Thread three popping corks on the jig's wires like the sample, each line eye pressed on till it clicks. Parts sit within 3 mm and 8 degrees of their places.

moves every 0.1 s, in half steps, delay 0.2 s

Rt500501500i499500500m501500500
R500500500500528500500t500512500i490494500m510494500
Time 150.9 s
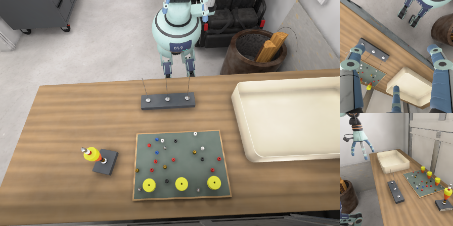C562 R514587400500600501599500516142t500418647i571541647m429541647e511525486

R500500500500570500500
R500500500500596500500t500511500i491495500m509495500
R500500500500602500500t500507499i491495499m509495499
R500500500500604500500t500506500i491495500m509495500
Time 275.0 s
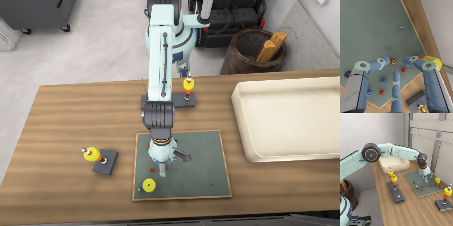C562 R490659281499594466412483456034t500475647i521513646m478512647e494580386

R500510498t500502499i497498498m503499499
Rt500504498i493496497m505497497
Rt500501500i499499500m501499500
Rt500504499i496498498m504497498
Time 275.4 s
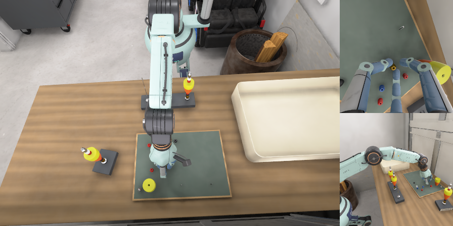C562 R490664279499594466412483456019t500482646i514508646m484509646e494584384

R500496500i498499499
R500488502m504497498
R499466515
R497446531500502500500
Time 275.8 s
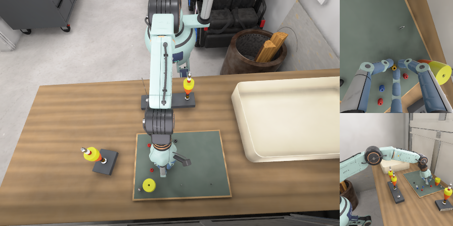C562 R490664279499594466412483456013t500484646i510506644m486508645e494583384

R489432554500504500500m503497499
R483430571500506500500
R479432582500506500500
R479436589502506500500
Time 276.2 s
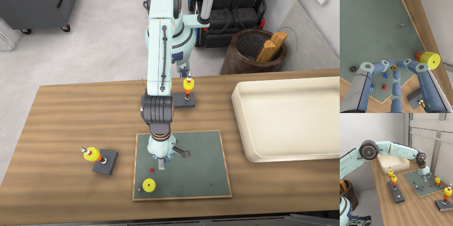C562 R488652287498594465411483458012t500484646i509505644m487508645e493565394

R479438591502506500500
R477438589502508500500
R477438589502508502500
R477440589502506502500
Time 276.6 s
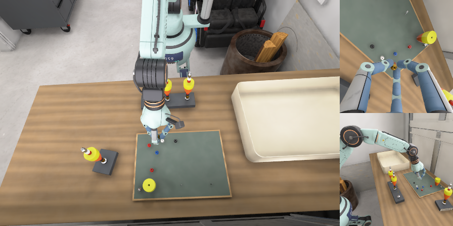C562 R484638307497594465409483462012t500484646i509505644m487508646e493546412

R477438591502506500500
R477438591502508500500
R475442592502508500500
R475450592502508500500
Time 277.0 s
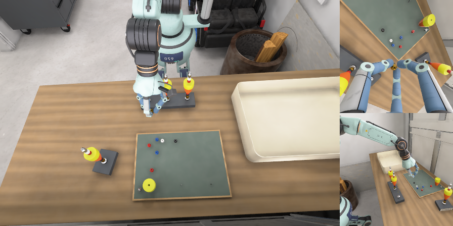C562 R479625326495594465407482467012t500484646i509505644m487508646e493534431

R476466593502508500500
R476480595
R480496578502504502500t500503499i499499500m502496499
R485504554502504502500
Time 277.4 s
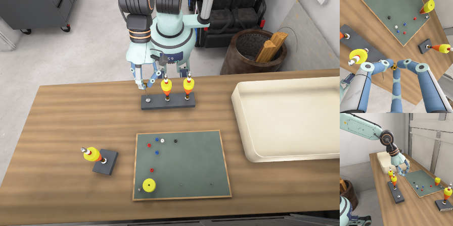C562 R474616344493594465406483471012t500484646i509505644m487508646e495529446

R493506526
hold
R500502500502500500500
Rt500504499i499500500m503496498
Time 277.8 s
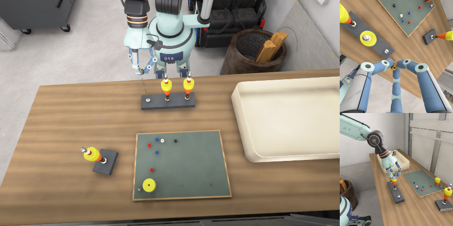C562 R471616357492594466405482473011t500484646i508505644m487508646e497526456

hold
hold
hold
R496500491
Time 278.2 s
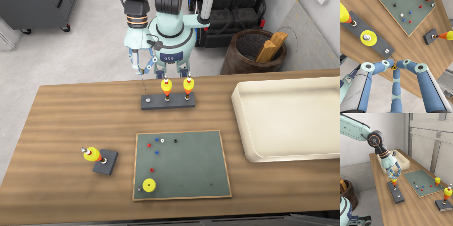C562 R471616357492594467405483473011t500484646i508505644m487508646e497526456

R492500483500500502500
R493502485
R496504493498500502500
R499508496
